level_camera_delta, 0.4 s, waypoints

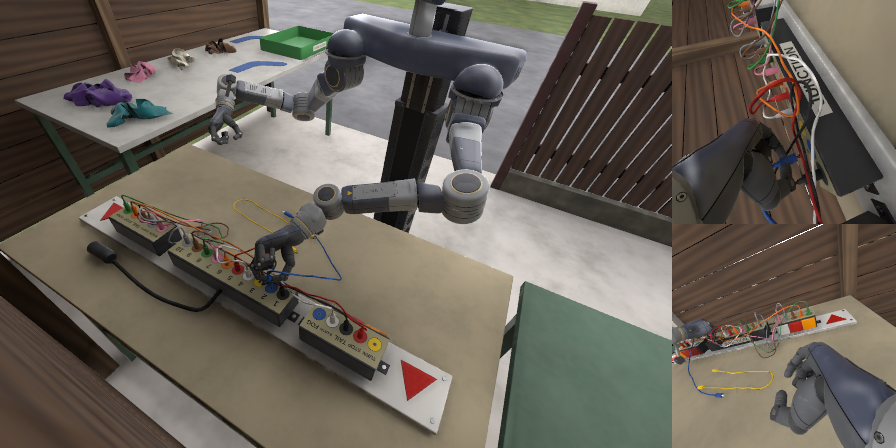R -321 562 954, 60 57 -56, -69 0 -73, 11, tips 18 28 106, 18 65 108, 7 43 75, -10 41 66, -22 39 59. L -120 588 406, -10 46 -88, 99 0 -11, 2, tips 18 -33 107, 18 -55 110, 6 -45 63, -10 -43 56, -22 -42 51. Base. Camera 1482, 4 70 72, 100 -6 0

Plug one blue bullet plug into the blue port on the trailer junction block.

R500500500500500500501t500500500i500500500m500500500r500500500l500500500 L500503502497500501499t501494497i502510494m500501501r500500500l500500500
